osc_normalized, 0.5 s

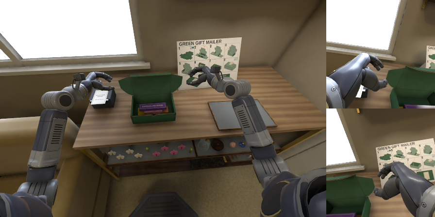R 634 -171 199, 39 68 -62, 92 -28 26, 38, tips 15 20 124, 23 73 125, 6 74 126, -10 41 66, -21 39 59. L 619 227 197, 44 -66 -61, -90 -36 -26, 38, tips 15 -20 124, 23 -74 125, 6 -73 125, -10 -40 66, -21 -40 59. Base. Head -3 50. Camera 110 -4 598, 64 -3 -77, -5 -100 0

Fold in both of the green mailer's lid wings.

[0.103, 0.029, -0.088, 0.045, 0.379, -0.214, 0.21, 0.000, 0.000, 0.000, 0.000, 0.000, 0.000, 0.000, 0.000, 0.000, 0.000, 0.000, 0.000, 0.000, 0.000, 0.000, 0.108, -0.015, -0.090, -0.075, 0.371, 0.217, 0.21, 0.000, 0.000, 0.000, 0.000, 0.000, 0.000, 0.000, 0.000, 0.000, 0.000, 0.000, 0.000, -0.005, 0.007, 0.002, 0.000, 0.000, 0.000, 0.000, 0.000]
